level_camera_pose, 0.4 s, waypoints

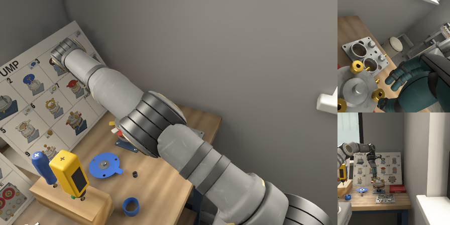R -134 504 514, 1 100 0, 97 -1 -26, 22, tips 13 22 104, 20 57 105, 5 56 105. Base. Camera 638, -2 69 72, 100 3 0
R467626378501600500597499474022t500500500i500500500m500500500 B500500500

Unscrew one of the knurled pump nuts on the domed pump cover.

R468633378501600500597499474021i499501500
